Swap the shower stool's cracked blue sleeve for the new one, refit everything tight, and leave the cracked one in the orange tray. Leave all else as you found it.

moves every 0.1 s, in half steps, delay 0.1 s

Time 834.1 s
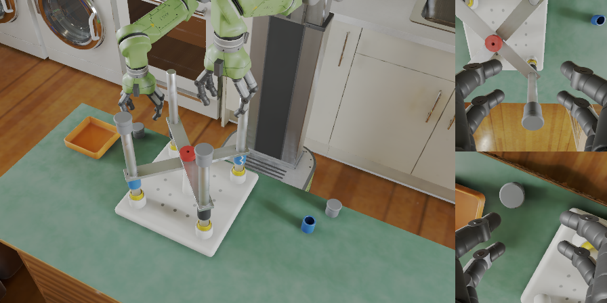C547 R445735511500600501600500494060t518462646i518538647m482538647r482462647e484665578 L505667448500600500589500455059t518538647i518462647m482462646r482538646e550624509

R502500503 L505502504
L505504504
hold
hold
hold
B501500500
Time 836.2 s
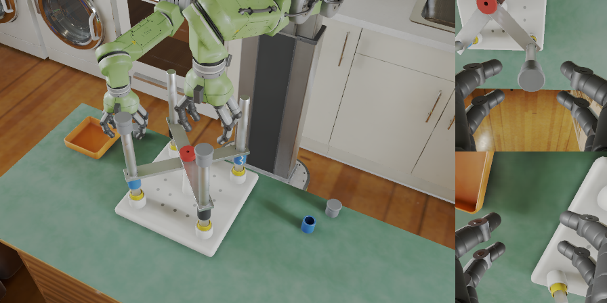C547 R435735489500600501600500494060t518462646i518538647m482538647r482462647e474665556 L496668426500600500590500456059t518538647i518462647m482462646r482538646e540624487

hold
hold
hold
R510482497500498500500 L498500494t500498500i500502500m500502500r500498500
R520470483500494500500 L492510479t500496500i500505500m500505500r500495500
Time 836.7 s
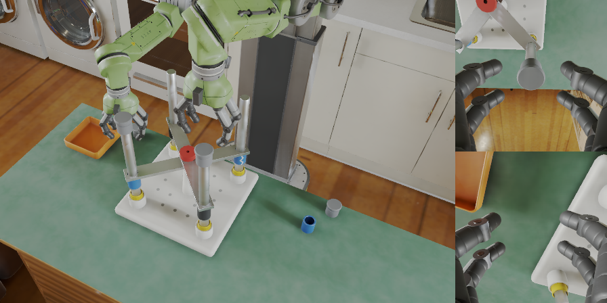C547 R436734490500600501600500494060t518462646i518538647m482538647r482462647e474665556 L496667426500600500590500456059t518538647i518462647m482462646r482538646e540624487

R534456465497490500500 L493522480t500490498i500514498m500514498r500486498
R550446453497486500500 L498528491t500500499i500501500m500501500r500499500
R564438448497482500500 L503518500t500503500i500497500
R572438449497482500500
R575446450497482500500 L505498506
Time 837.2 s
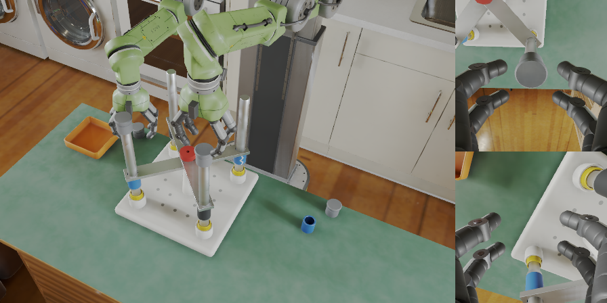C547 R449721477500600499600500507060t518462646i518538647m482538647r482462647e478660551 L495672422500600500590500456054t518535646i518466646m482466646r482534646e538626484

R578454448497484500500
R580462446499484498500
R583468444499482498500
R586476444497482500500
R588484448496484498500e528480460
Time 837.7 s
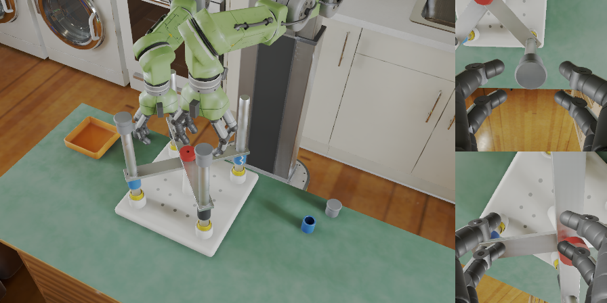C547 R469711463500600497597500523060t518462646i518538647m482538647r482462647e484654541 L495672422500600500590500456055t518536646i518465646m482465646r482535646e538626484

R583494454496484498500
R572502462496486498500
R547510476
R520516490497496500500
R504512499
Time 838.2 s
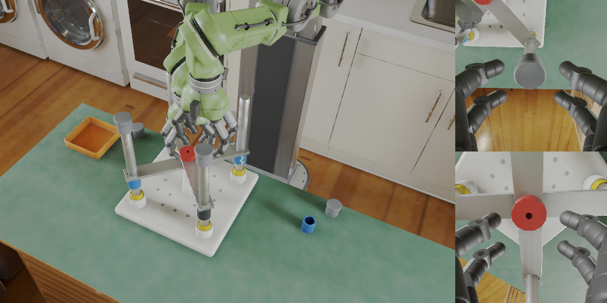C547 R484712454501600496595500531060t518462646i518538647m482538647r482462647e488652535 L495672422500600500590500456055t518536646i518465646m482465646r482535646e538626485

hold
hold
hold
R500498503500500500500
hold
R500506503 L501510504t500495500i500505500m500505500r500495500
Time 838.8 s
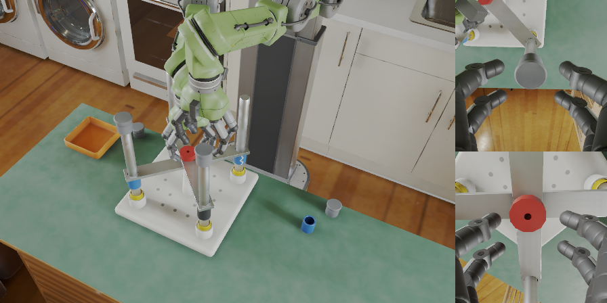C547 R484713454502600495595500532060t518462646i518538647m482538647r482462647e489653535 L495672422500600500590500456055t518536646i518465646m482465646r482535646e538626484

R499518498 L500532503500502500500t500489500i500511500m500511500r500489500
R498530497 L500548503t500488500i500512500m500512500r500488500
R498538497 L500548500498502501500t500488500i500512500m500511500r500488500
R497540500 L501538502t500488500i500512500m500511500r500488500
R498532501500500500500 L502524503t500497499i500504499m500504499r500496499
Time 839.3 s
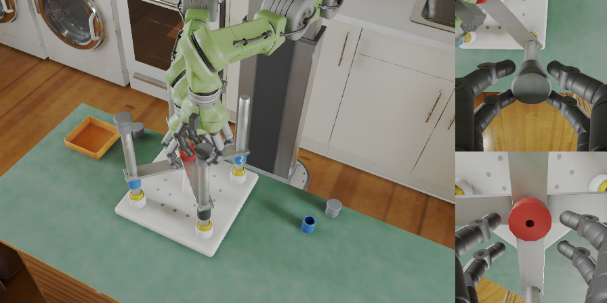C547 R484720453502600496595500532060t518462646i518538647m482538647r482462647e488655534 L494681422500600500589500455028t518522646i518477646m482477646r482522646e539632485

R502522503 L502510503t500487495i500519493m500519493r500481493
R502516503 L501504504t500497500i500503500m500503500r500497500
R501516504 L501500504500498500500t500499500i500502500m500502500r500498500
R498522504i500501501 L501500502500496500500t500488495i500519492m500518493r500481492
R498526504 L502500499t500476487i500535479m500535480r500465479
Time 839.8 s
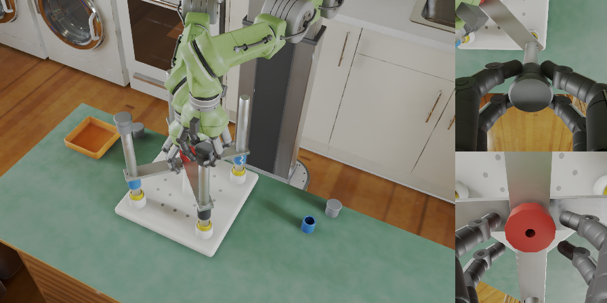C547 R484724453502600495595500532059t519462646i518537646m482538647r482462647e488657533 L495683423500600500589500455017t519516646i518483646m482483646r482517646e539634485

Rt500500501i500501502 L499494498t500471483i500540473m500540474r500459473
R501526504i500501502 L499486498t499473485i500538475r500461474
L499480498t498476486
Rt499499501 L499474498r500460473
Ri500501502 L501482502
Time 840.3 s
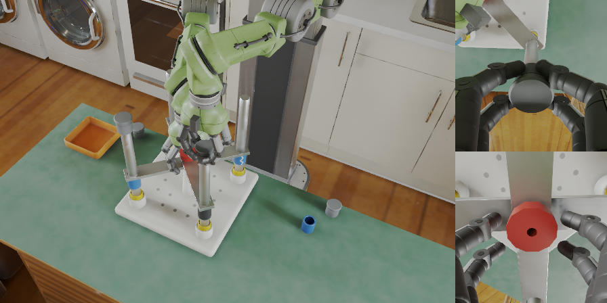C547 R484724452501600496595500532059t519463646i518538645m482538647r482462647e488656532 L494681422499600499590500456009t520511644i518487645m482487645r482514645e539634485

Ri500501503 L500488500
Rt499499501
hold
Rt499499501
L502500499
R500518507 L502490499
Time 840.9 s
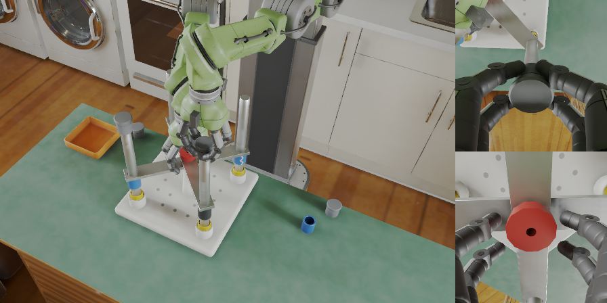C547 R484724452502600496595500532059t519462647i518538646m482538647r482462647e488656531 L495679423500600499590500456009t520511644i518486645m482487645r482514645e538632484

R499500506 L502472499
R499468506497502500500i500503502 L503458500
R499426506497506500500 L508454504t498478487i501538474m501537475r501460473
R496390505498514501500t500500499i500500499 L526470515500498500500
R492380506501526502500t501501499i500499498e497442490 L556502529500494500500
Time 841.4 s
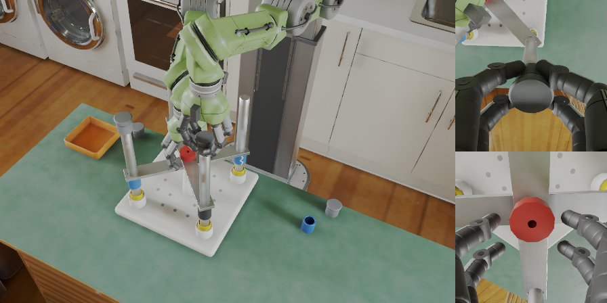C547 R484718452502600496595499530062t518461647i518540648m482538647r482462647e488655533 L495673421500600500590500456009t520511644i518486645m482487645r482514645e539628484

R484382505503534500500 L579538534500492500500i501538475m501537475r501460473
R474386502503536500500i500499499 L589560534502492499500
R462392498503536500500 L585574532502492499500
R451396494503538500500 L581584532502492499500i501538474m501537474r501460473
R437404492504538499500 L577588533502492499500i501538474m501537474r501460473e550568545
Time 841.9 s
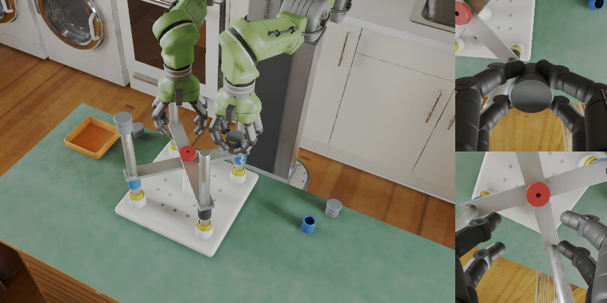C547 R478689453500600496600500503060t519462646i518538647m482538647r482462647e486641531 L513681429499600499592501462009t520511644i518487645m482487645r482514645e551640493

R426412490504538499500 L573588535502492499500i501538474m501537474r501460473e546562546
R416426487503538500500e456444460 L570590535500492497500i501538474m501537474r501460473e526534525
R407446482503538500500 L568592535499492498500i501538474m502537474r501460473
R409474478503534500500 L564592533500492500500t497478488i502538475m502537475r502460473
R422500478500528500500 L561594532500492500500i502538475m502537475r502460473
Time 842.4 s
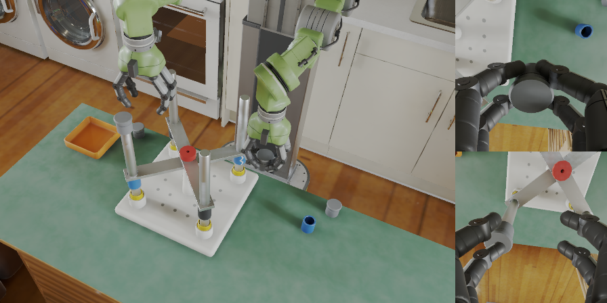C547 R459668449500600500595500470060t519462646i518538646m482538647r482462647e476625522 L532704437500600500595500468009t520511644i518487644m482487645r482514645e563655506

R448520484500518500500 L560598531499492498500i502538475m502538475r502460473
R477530492498510501500 L558600532499492498500i502538474m502538474r502461473
R498526501 L554600530500492500500i502538474m502538474r502461473
L550600530500492500500i502538474m502538474r502461473
L543602528500492500500i502538474m502538474r502461473
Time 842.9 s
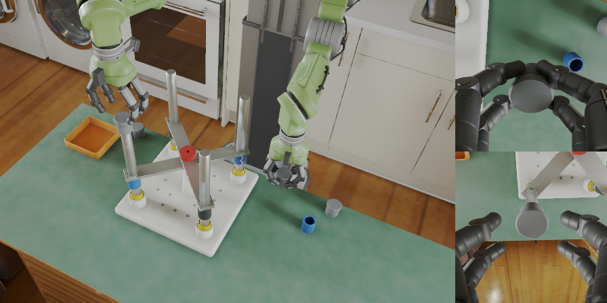C547 R447672445500600500590500456060t519462646i518538646m482538647r482462647e470625517 L546730444500600500597500475009t520511644i518487644m482487645r482514645e572669518

L534602522499492498500i502538474m502538474r502461473
L522596513499494498500i502538474m502538474r502461473
L510586507i502538474m502538474r502461474
L502568503i502538474m502538474r502461474
R500500503 L500548503i502538474m502538474r502461474
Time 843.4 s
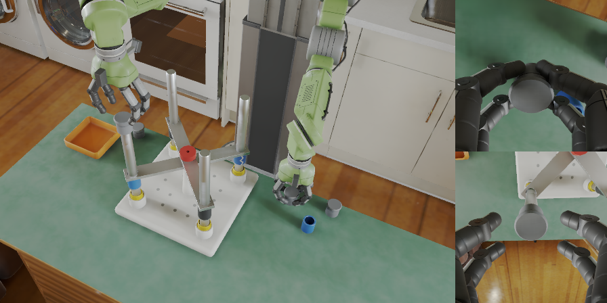C547 R447673445500600500590500456060t519462646i518538646m482538647r482462647e470626518 L554755448500600500598500481009t520511644i518487644m482487645r482514645e574678521

L500526503i502538474m502538474r502461474
L500510503i502538474m502538474r502461474
L500500503498500501500i502538475m502537475r502461474
Lt497478488i502538475m502537475r502461474
Li503538475m503537475r502461474
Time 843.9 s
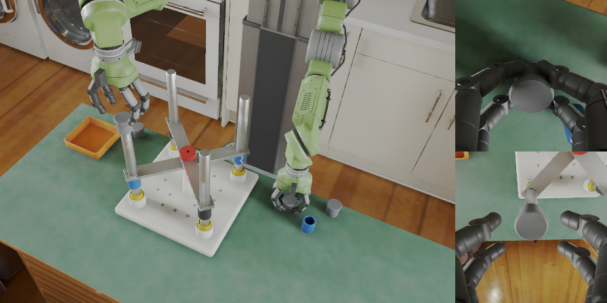C547 R447673445500600500590500456060t519462646i518538646m482538647r482462647e470626517 L554762448500600500598500481009t520511644i518487644m482487645r482514645e574680521

Li503538475m503537474r503461473
Li503538475m503537474r503461473
R500498503 Li503538475m503537474r503461473
Li503538475m503537474r503461473
Li503538475m503537474r503461473
Li503538475m503537474r503461473
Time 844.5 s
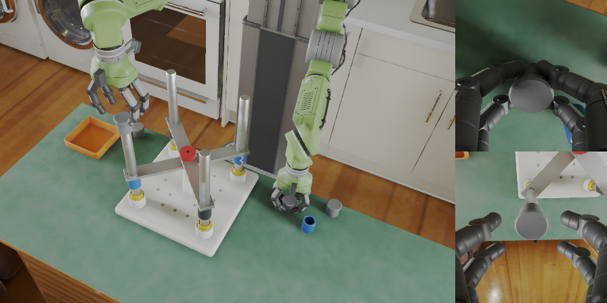C547 R447673445500600500590500456060t519462646i518538646m482538647r482462647e470626517 L554762448500600500598500481009t520511644i518487644m482487644r482514645e574680521

Li503538475m503537474r503461473
Lt498483492i502530483m502530483r502469482
Lt499494498i501511496m501511496r501488496
L501498502t500501500i500499500m500499500r500501500
Lr500501500
L501496502t500501500i500498500m500499500r500501500
Lt500502500i500498500m500499500r500501500
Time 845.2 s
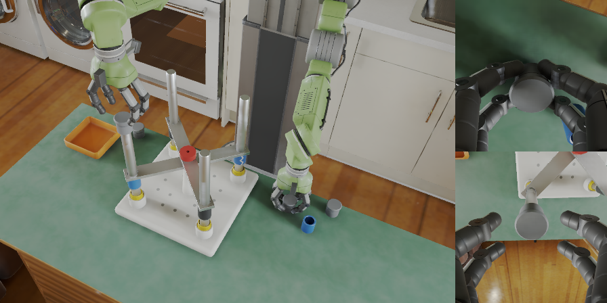C547 R447673445500600500590500456060t519462646i518538646m482538647r482462647e470626517 L554762448500600500598500481013t520514645i518484645m482485645r482517645e574680521

Re498496497 L500492503t499506500i500494500m500494500r500506500e499508498
L500478503t498516501i500486501m500485501r500514501e501504502
L498458501t498524501i500480501m500478501r500523500e500496503
L496432495500508500500i500483501r500518500e498486497
L490414490500516500500t500510501m500490501r500510501
